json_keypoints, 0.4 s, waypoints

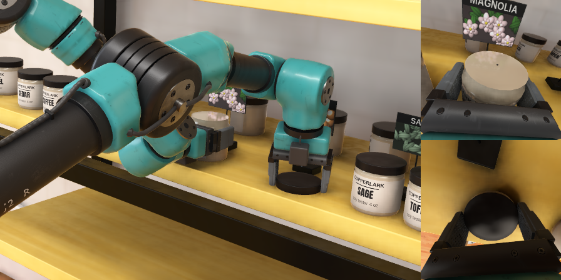R 866 -93 16, 20 13 -97, 55 -84 0, 83. L 847 134 52, 98 18 0, 18 -98 0, 84. Camera -61 -823 425, 66 69 -28, 74 -67 7
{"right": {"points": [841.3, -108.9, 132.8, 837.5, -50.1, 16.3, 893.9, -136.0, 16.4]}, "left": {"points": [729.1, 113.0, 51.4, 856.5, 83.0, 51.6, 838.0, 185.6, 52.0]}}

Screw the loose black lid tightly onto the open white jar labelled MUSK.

{"right": {"points": [839.9, -109.4, 132.7, 837.5, -52.6, 16.3, 891.3, -134.4, 16.5]}, "left": {"points": [726.9, 112.6, 51.5, 853.5, 86.5, 51.7, 836.4, 181.3, 52.1]}}
